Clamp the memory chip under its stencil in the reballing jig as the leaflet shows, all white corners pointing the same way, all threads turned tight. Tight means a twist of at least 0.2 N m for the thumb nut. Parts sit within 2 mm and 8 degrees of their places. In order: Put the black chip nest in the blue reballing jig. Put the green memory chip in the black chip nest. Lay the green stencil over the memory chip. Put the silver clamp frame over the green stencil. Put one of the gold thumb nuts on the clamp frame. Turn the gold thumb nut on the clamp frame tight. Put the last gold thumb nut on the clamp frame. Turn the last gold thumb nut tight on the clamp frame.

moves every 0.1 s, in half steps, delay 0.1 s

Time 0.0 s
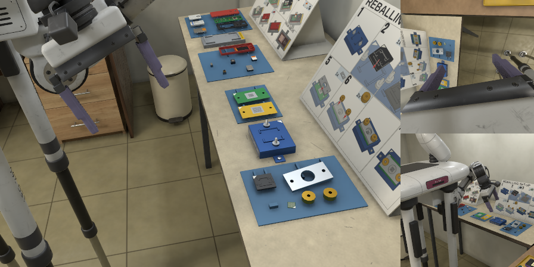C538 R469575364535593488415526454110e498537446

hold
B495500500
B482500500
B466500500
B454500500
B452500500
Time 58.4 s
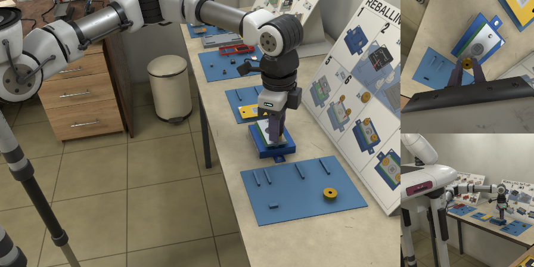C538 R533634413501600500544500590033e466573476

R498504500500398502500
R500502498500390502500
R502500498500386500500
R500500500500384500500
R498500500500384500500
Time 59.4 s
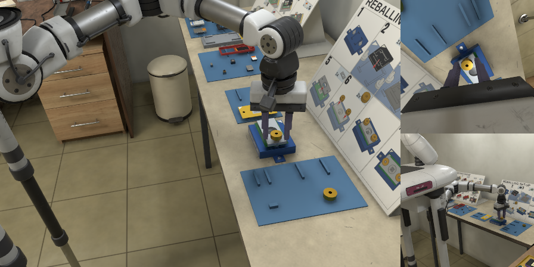C538 R533634413500600500400500506034e466568475

R500500500500386500500
R500500500500384500500
R500500500500384500500
R500500500500386502500
R500500500500386502500
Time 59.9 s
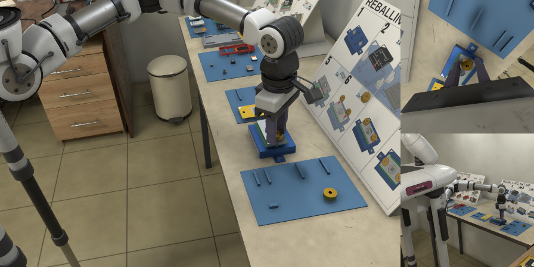C538 R533635413500600500458500409034e466564474

R500500500500384500500
R500500500500384500500
R500498500500384500500
R500500500500386502500
R500500500500386502500
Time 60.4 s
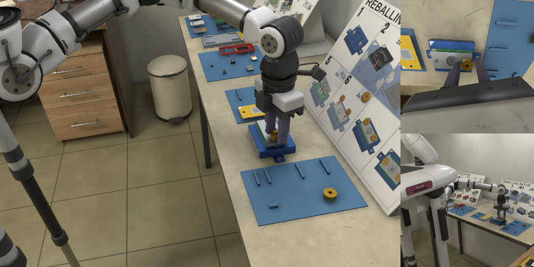C538 R533634413500600499552500414034e465560473

R500500500500384500500
R500500500502384500500
R500500498500386502500
R500500498500394500480
R498500500500432500500
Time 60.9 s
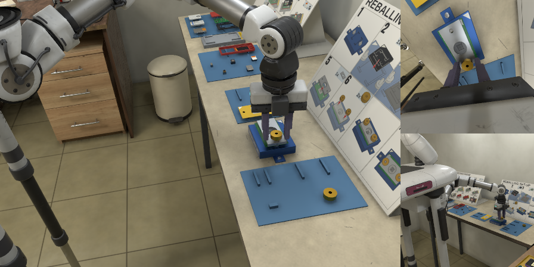C538 R533634413500600500600500506034e465553470

hold
hold
hold
hold
hold
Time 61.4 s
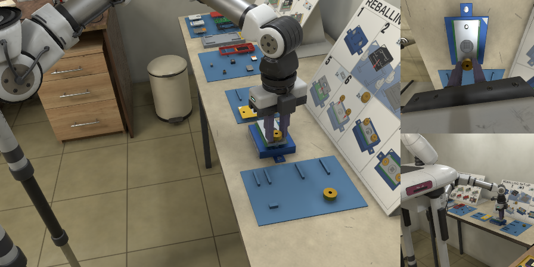C538 R533634413501600500594499535023e465551470

hold
R500502500500548500500
R500502500500596500500
R500500500500614500500
R500500500500614500500
R500500500500614500500
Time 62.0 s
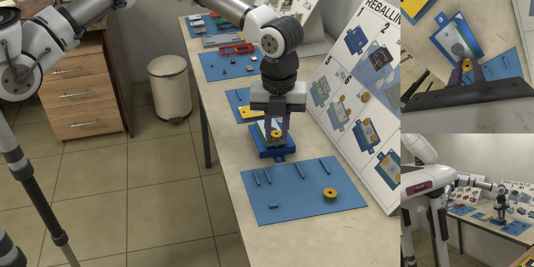C538 R533634413500600500595500469023e465555471

R500500500500614500500
R500500500500614498500
R500500500500614498500
R500500500500614500500
R500500500498614500500
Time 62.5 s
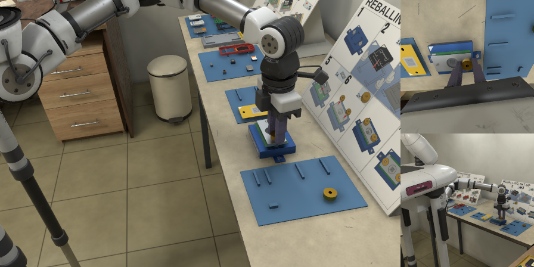C538 R533634413499600500518500402023e466560473

R500500500498614498500
R500500500500614498500
R500500500500614500500
R500500500498614500500
R500500500498614500500
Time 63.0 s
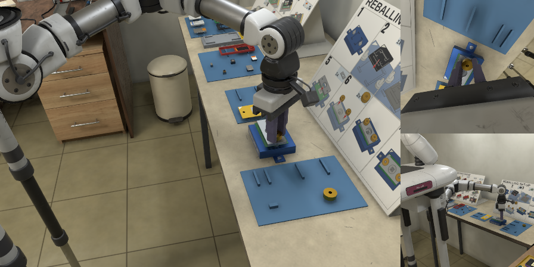C538 R533634413500600501422500437023e466565474

R500500500500614500500
R500500500500614500500
R500500500500614500500
R500500502500614500500
R500500502500614500500
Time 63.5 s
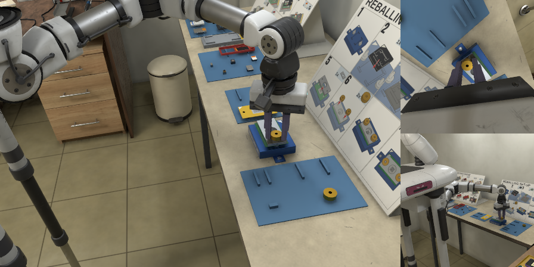C538 R533635413500600501413500549023e466570475

R500500500500614498500
R500500500500614498500
R500500500500614500500
R500500500500614500500
R500500502500614500500
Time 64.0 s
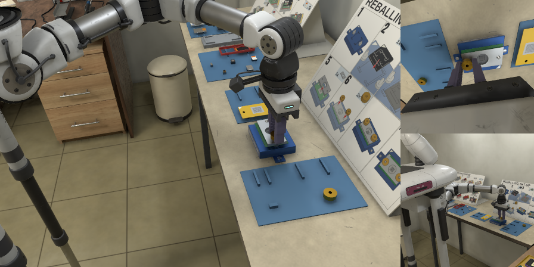C538 R533635413500600501501499600023e466572476

R500500502500608500511
R500500502500568500500
hold
hold
hold
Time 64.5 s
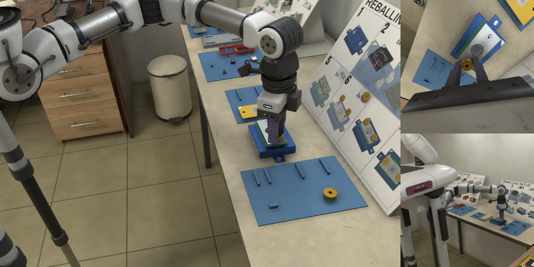C538 R533635413500600500550499586034e466573476

hold
R500500498498492500500
R500500498498452500500
R500500500500408500500
R500500500500388500500
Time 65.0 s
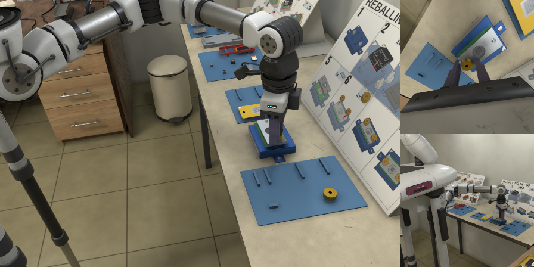C538 R533635413500600500527500596034e466573476

R500500500500386500500e500500500
R500500500500386502500
R500500500500384502500
R500500500500384500500
R500500500500384500500
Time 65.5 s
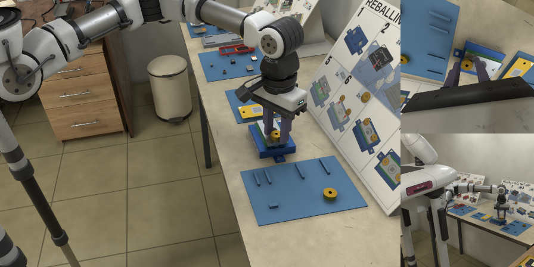C538 R533635413500600501421500561034e466571475

R500500500500384500500
R500500500500386500500
R500500500500386500500
R500500500500384500500
R500500498498384500500
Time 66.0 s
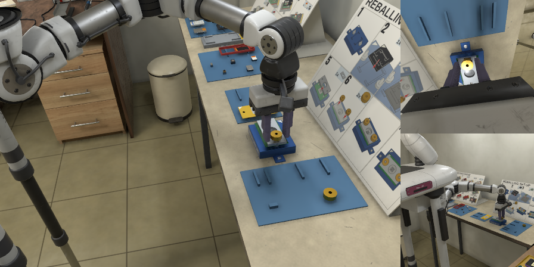C538 R533635413500600501405500468034e466568475

R500500500498386500500
R498500500500386502500
R500500500500384502500
R500500500500384500500
R500500500500384500500
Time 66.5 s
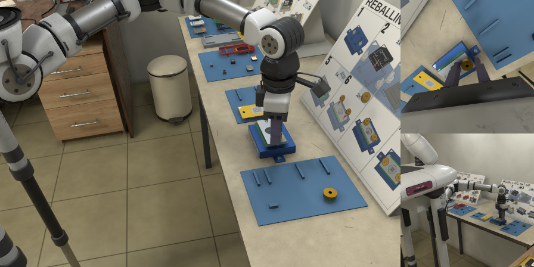C538 R533635413499600500484500401034e466564474

R500500500500384500500
R500498500500386500500
R500500500500386502500
R500500500500384502500
R500500500500384500500
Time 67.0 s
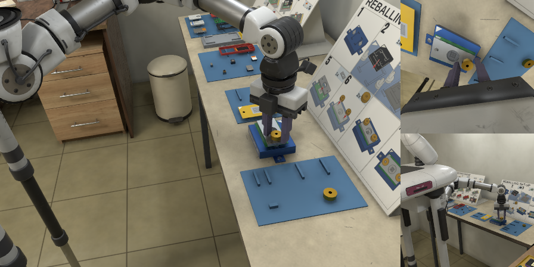C538 R533635413500600499586500449034e465557472

R500500500500386500500
R500500498500386502500
R500500498500392502480
R500500500500432500500
R500500500500476500500
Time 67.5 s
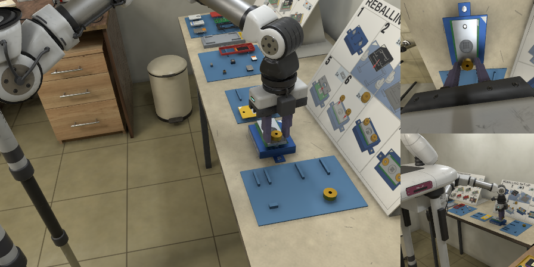C538 R533635413501600500592500539034e465551470

hold
hold
hold
hold
hold
R498500500500548500500
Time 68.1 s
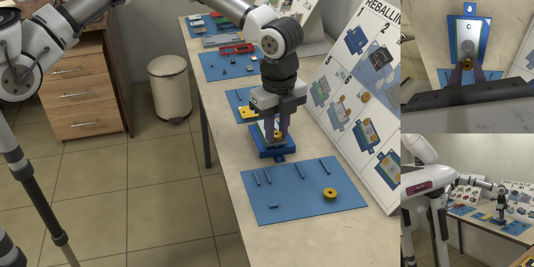C538 R533635413500600500591500541024e465551469

R498500500500598500500
R500500500500614500500
R500500500500616498500
R500500500500616498500
R500500500500616500500
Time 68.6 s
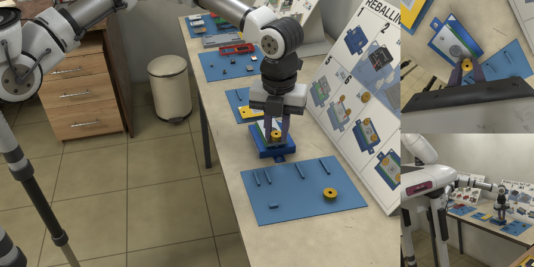C538 R533635413500600500589500454023e465556472

R500500500500616498500
R500500500498614498500
R500500500498614500500
R500498500500616500500
R500498500498616500500
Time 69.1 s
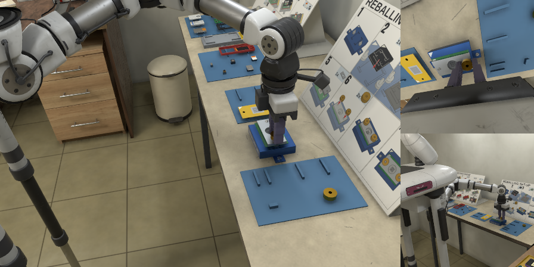C538 R533635413499600500501500400023e466562473

R500498500498616500500
R500498500498616498500
R500498500498614498500
R500498500500614500500
R500498500500616500500
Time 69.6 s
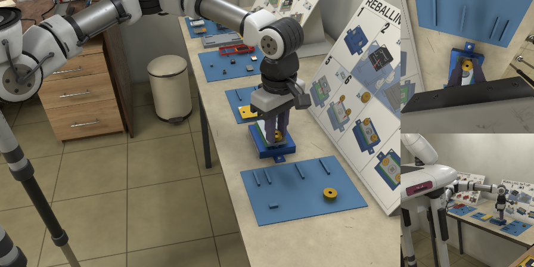C538 R533635413500600500412500453023e466566475

R500498500500616500500
R500498500500616500500
R500498500500616500500
R500498500500616500500
R500498500500614498500
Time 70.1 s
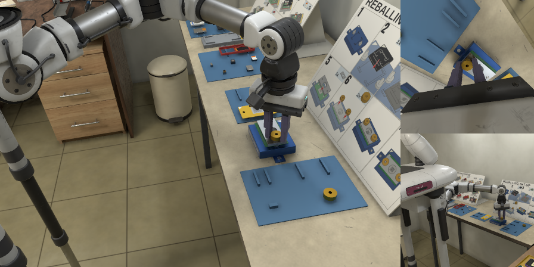C538 R533635413500600501424499565023e466570475

R500498500500614498500
R500498500500616500500
R500498500500616500500
R500498500500616500500
R500498502500608500511
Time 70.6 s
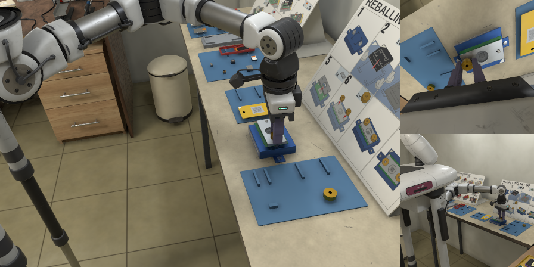C538 R533635413500600501512499599023e466572475

R500498502500568500500
hold
hold
R500500500498492500500
R500502498498452500500
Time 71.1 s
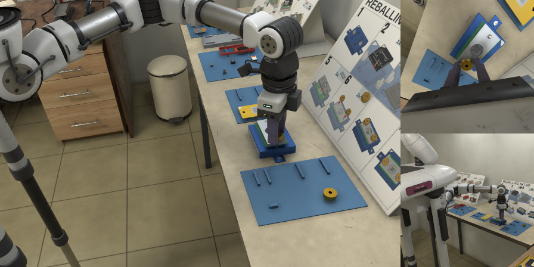C538 R533635413500600500550500587034e466573476

R500502498500408500500
R498500500500388500500
R500500500500386500500e500498500
R500500500500386502500
R500500500500384502500
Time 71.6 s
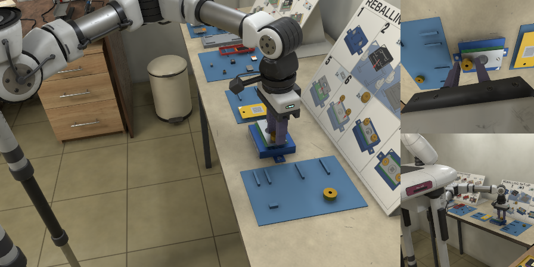C538 R533635413500600500454500589034e466572476

R500500500500384500500
R500500500500386500500
R500500500500386500500
R500500500500384500500
R500500500500384500500
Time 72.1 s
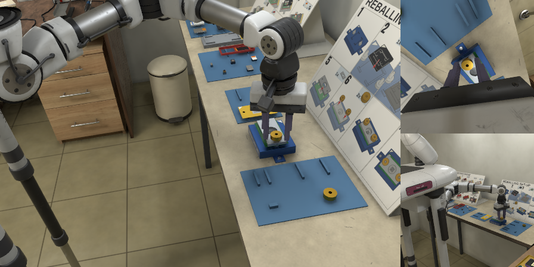C538 R533635413500600501401500512034e466570475

R500500500498386500500
R500500500498386500500
R498500500500386500500
R500500498500384502500
R500500498500384502500
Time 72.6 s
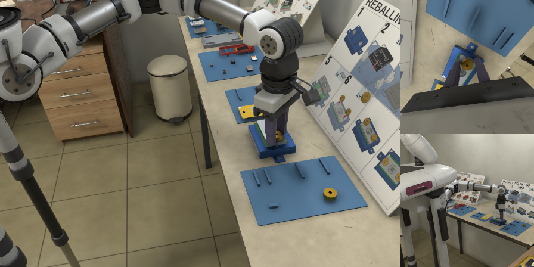C538 R533635413500600500443500418034e466566475

R500500500500386500500
R500500500500386500500
R500500502500384500500
R500498500500384500500
R498500500500386502500
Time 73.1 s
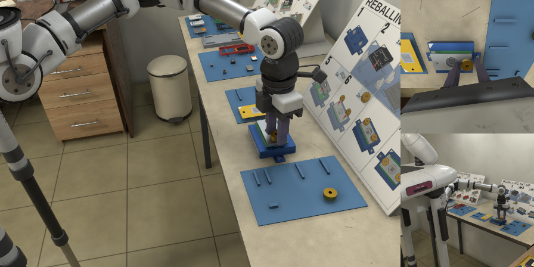C538 R533635413500600500556500417034e465560473

R500500500500386502500
R500500500500386500500
R500500500500386500500e500484494
R500500500500384500500
R500500500500392502480
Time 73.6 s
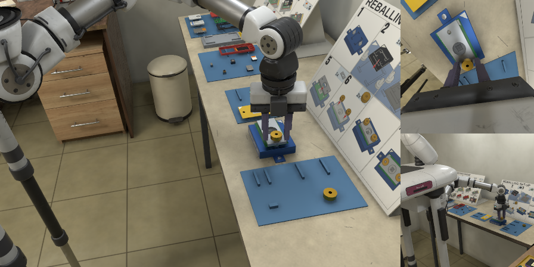C538 R533635413500600499600500499034e465556472

R500500498500434502500
R500500500500476500500
hold
hold
hold
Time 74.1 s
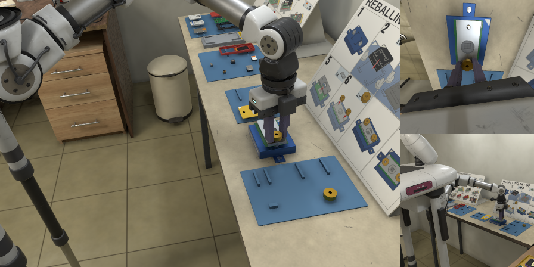C538 R533635413500600500592500540024e465553470

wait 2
R500500498500548500500
R500500498500598500500
R500500500500614500500
R500500500500616500500
R500500500500616500500
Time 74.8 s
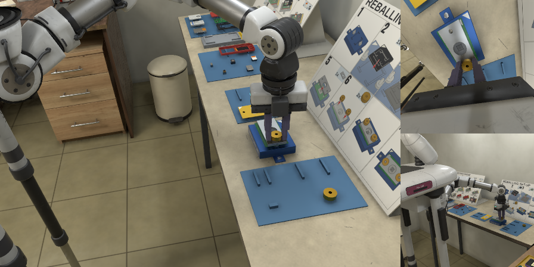C538 R533635413500600500599500483023e465556472

R500500500500614498500
R500500500500614498500
R500498500500616498500
R500498500498616500500
R498498500498614500500
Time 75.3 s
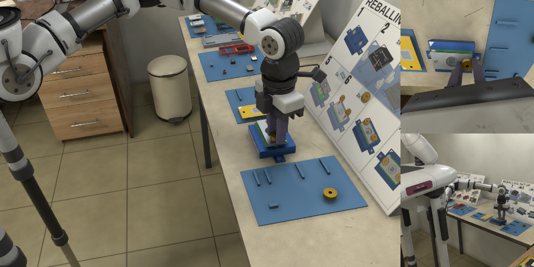C538 R533635413499600500521500402023e466563473

R498498500498614498500
R500498500498616498500
R500498500500616500500
R500498500500616500500
R500498502500614500500
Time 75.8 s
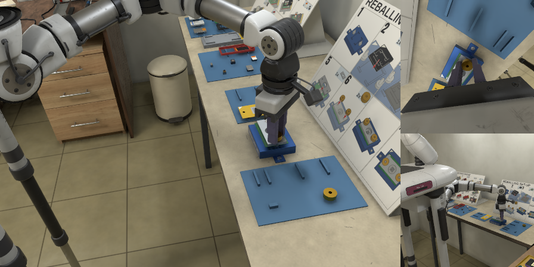C538 R533635413500600500423500436023e466567475

R500498502500614500500
R500498502500616500500
R500498502500616500500
R500498502500614498500
R500498502500614498500
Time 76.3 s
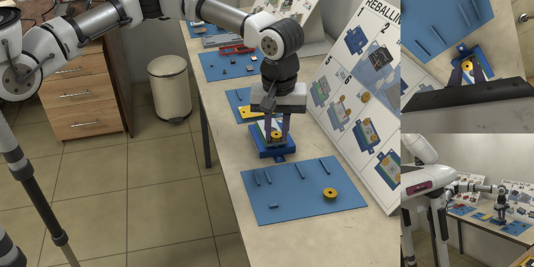C538 R533635413500600501404499528023e466570475

R500498502500616500500
R500498502500616500500
R500498502500616498500
R500498502500616498500
R500498502500614500500
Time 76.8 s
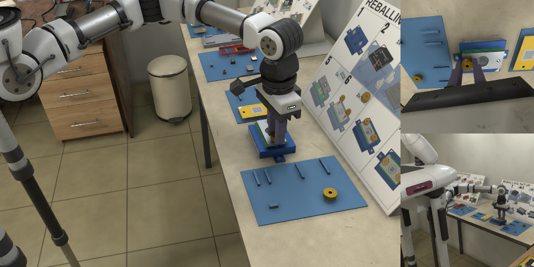C538 R533635413500600500480500598023e466572476

R502498502500606500511
R502498502500568500500
hold
hold
hold
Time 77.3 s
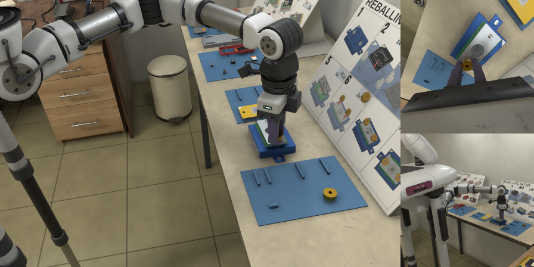C538 R533635413500600500551500586034e466574476

R498500498500500500500
R498500498500492500500
R500500500500452500500
R500502500500410500500
R500500500500390500500e500502500
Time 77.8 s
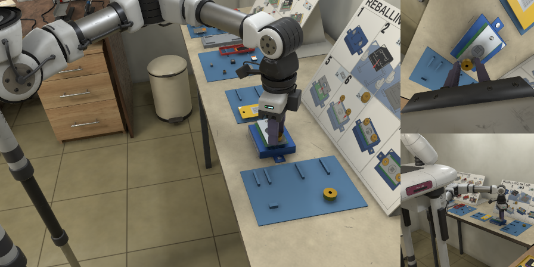C538 R533635413500600500537500593034e466573476

R500500498500386500500
R500500500498386500500
R500500500498386500500
R500500500500386502500
R500500500500386502500
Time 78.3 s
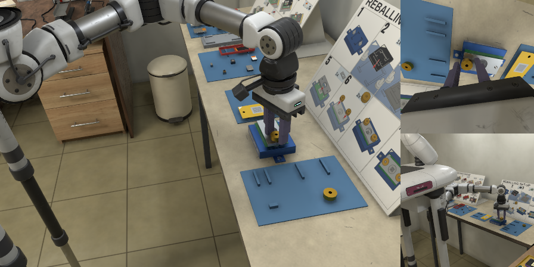C538 R533635413500600500437500578034e466572476

R500500500500386500500
R500500500500386500500
R500500500500386500500
R500500500500386500500
R498500500500386500500
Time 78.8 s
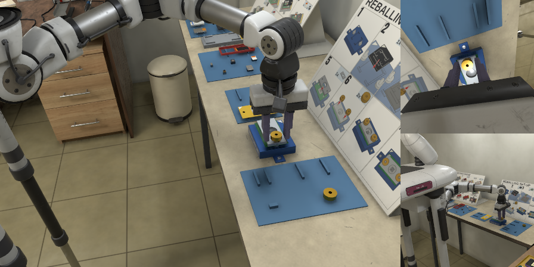C538 R533635413500600500404500472034e466568475

R500500500500386500500
R500500500500386500500
R500500498498386500500
R500500498498386500500
R500500500500386502500
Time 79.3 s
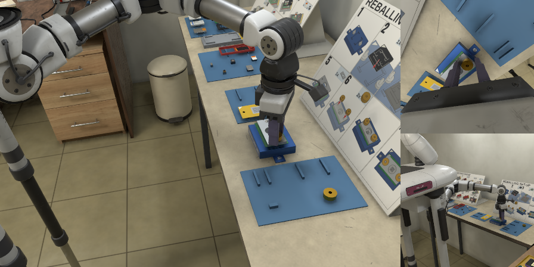C538 R533635413500600500469500405034e466565474

R500500500500386502500
R500500500500386500500
R500500500500386500500
R500500500500386502500
R500500500500386502500
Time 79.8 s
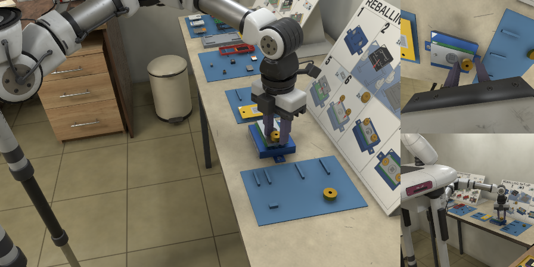C538 R533635413500600500569500428034e465560473

R500500500500386500500
R500500500500386500500
R498500500500394502480e500482492
R500500500500434500500
hold
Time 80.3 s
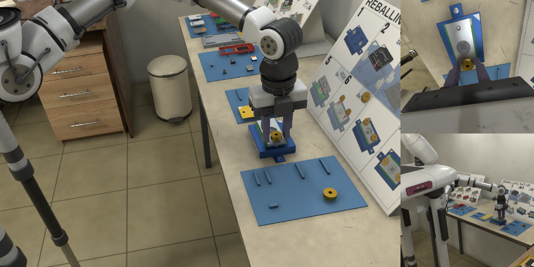C538 R533635413500600499597500524034e465554471

hold
R500500500500500502500
hold
R500500500500500500500
hold
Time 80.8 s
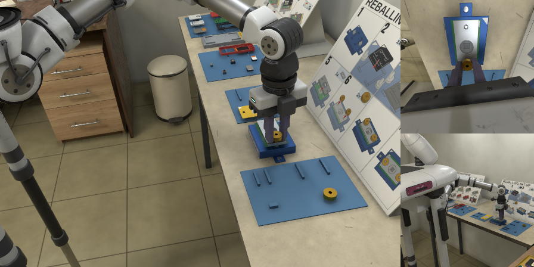C538 R533635413500600500594500534023e465554471

hold
R500500500500548500500
R500500500500598500500
R500500500500616500500
R500500500500616498500
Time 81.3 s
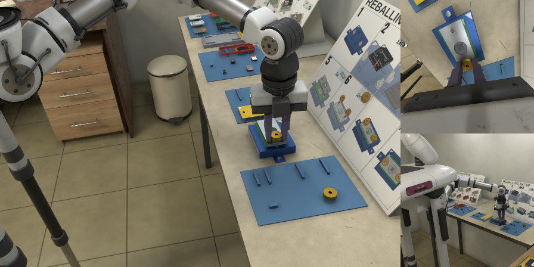C538 R533635413500600500597500477023e465557472

R500500500500616498500
R500500500500616498500
R500500500498616498500
R500500500498616498500
R500500500500616498500
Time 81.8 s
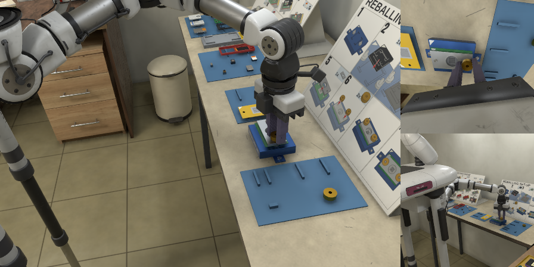C538 R533635413500600500535500406023e466562473

R500500500500618500500
R500498500498618500500
R500498500498616500500
R500498500500616500500
R500498500500616500500
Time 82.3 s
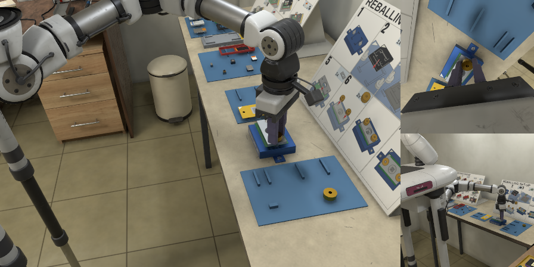C538 R533635413500600501425500434023e466567474

R500498500498616500500
R500498502498616500500
R500498502500616500500
R500498502500612498500
R500498500500592498500
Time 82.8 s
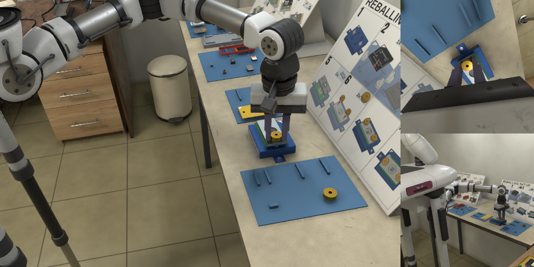C538 R533635413500600500407500536023e466570475

R500498502500568500500
R500498502500556500500
R500498502500554500500
R500498502500554498500
R500498502500554498500
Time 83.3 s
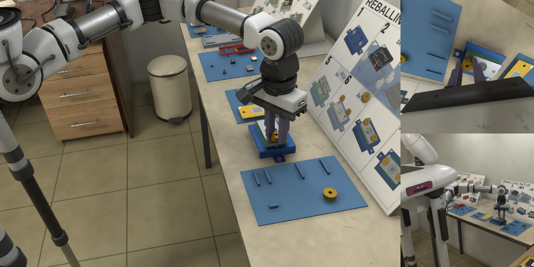C538 R533635413500600500441500581023e466572475

R500498502500554500500
R500498502500554500500
R500498502500554498500
R500498502500552498500
R500498502500542500500
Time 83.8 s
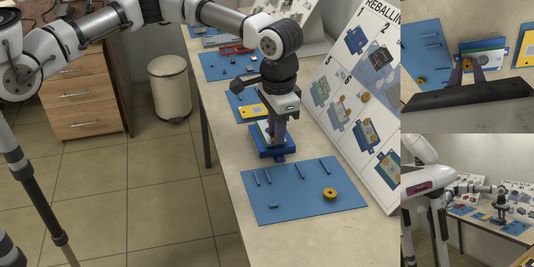C538 R533635413500600500486500599023e466573476

R500500500500484500500
hold
hold
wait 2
R498500500500498500513
hold
